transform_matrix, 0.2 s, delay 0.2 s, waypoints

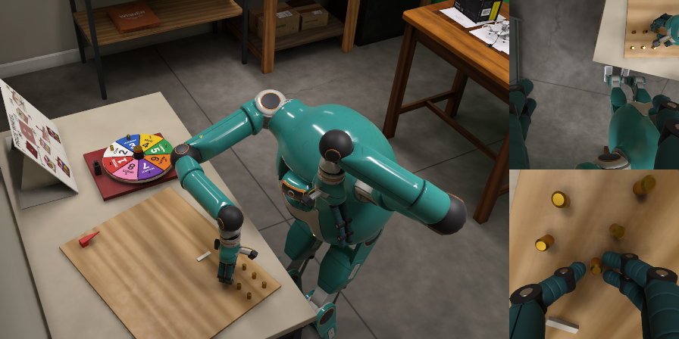R 432 44 31, 3 2 -100, 82 58 3, 18, tips 0 -18 146, 12 17 146, -12 17 147. L 330 291 411, 0 0 -100, 0 -100 0, 126, tips 0 75 145, 12 -74 147, -12 -74 147. Base. Camera 1069 927 1426, -47 -58 -67, -79 61 3
right matrix: -0.578 0.816 0.029 0.432 0.816 0.578 0.016 0.044 -0.004 0.033 -0.999 0.031; gripper: 0.018; thumb: 0.000 -0.018 0.146; index: 0.012 0.017 0.146; middle: -0.012 0.017 0.147
left matrix: 1.000 0.001 -0.001 0.330 0.001 -1.000 -0.003 0.291 -0.001 0.003 -1.000 0.411; gripper: 0.126; thumb: 0.000 0.075 0.145; index: 0.012 -0.074 0.147; middle: -0.012 -0.074 0.147
base: 0.000 0.000 0.000

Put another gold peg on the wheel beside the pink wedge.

right matrix: -0.577 0.816 0.029 0.432 0.817 0.577 0.017 0.044 -0.003 0.034 -0.999 0.029; gripper: 0.009; thumb: 0.000 -0.012 0.146; index: 0.012 0.013 0.146; middle: -0.012 0.012 0.147
left matrix: 1.000 0.001 0.000 0.331 0.001 -1.000 -0.001 0.290 0.000 0.001 -1.000 0.410
